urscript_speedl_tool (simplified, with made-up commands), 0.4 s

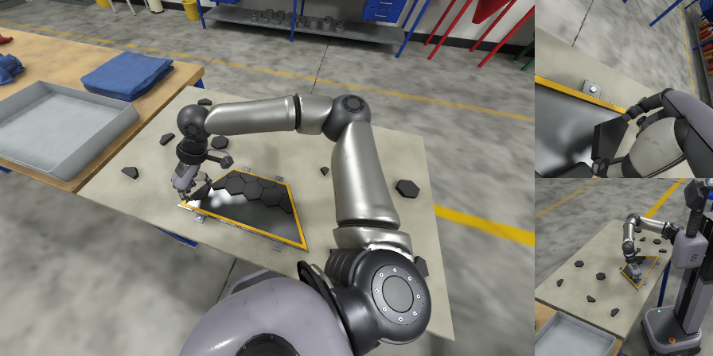R -186 433 229, 12 99 10, -75 16 -64, 34, tips 12 8 105, 13 71 105, 5 38 53, -8 36 46. Base. Head -21 58. Camera 473, 0 85 53, 100 0 0

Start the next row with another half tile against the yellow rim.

speedl(in_tool([-0.003, -0.009, 0.016, 0.00, 0.00, 0.00]), a=5)
rq_move(196)
set_thumb([0.001, -0.024, 0.003])
set_index([-0.002, 0.024, 0.002])
set_middle([0.000, 0.000, 0.000])
set_ring([0.000, 0.000, 0.000])
set_base([0.000, 0.000, 0.000])
set_head([0.00, 0.00])
